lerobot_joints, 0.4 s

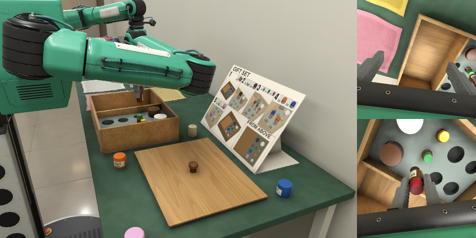R joints 77 5 -86 111 -102 97 -30, 390 95 175, 1 0 -100, -71 -70 0, 25. L joints 85 70 -75 126 -85 100 -114, 449 331 279, 0 0 -100, 17 -99 0, 110. Torso joints 672. Base. Camera 150 -920 544, 34 84 -42, 93 -37 1
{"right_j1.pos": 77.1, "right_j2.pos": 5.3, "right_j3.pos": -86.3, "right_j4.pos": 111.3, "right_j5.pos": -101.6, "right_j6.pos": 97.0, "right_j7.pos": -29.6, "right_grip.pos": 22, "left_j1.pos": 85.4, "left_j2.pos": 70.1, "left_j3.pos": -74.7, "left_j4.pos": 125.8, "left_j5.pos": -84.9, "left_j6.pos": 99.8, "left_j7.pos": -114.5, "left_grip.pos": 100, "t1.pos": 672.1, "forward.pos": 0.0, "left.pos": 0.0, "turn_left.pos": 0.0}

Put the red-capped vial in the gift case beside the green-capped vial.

{"right_j1.pos": 73.3, "right_j2.pos": 2.1, "right_j3.pos": -91.3, "right_j4.pos": 107.8, "right_j5.pos": -107.1, "right_j6.pos": 93.1, "right_j7.pos": -29.0, "right_grip.pos": 0, "left_j1.pos": 85.5, "left_j2.pos": 70.1, "left_j3.pos": -74.7, "left_j4.pos": 125.8, "left_j5.pos": -84.9, "left_j6.pos": 99.8, "left_j7.pos": -114.4, "left_grip.pos": 100, "t1.pos": 672.1, "forward.pos": 0.0, "left.pos": 0.0, "turn_left.pos": 0.0}
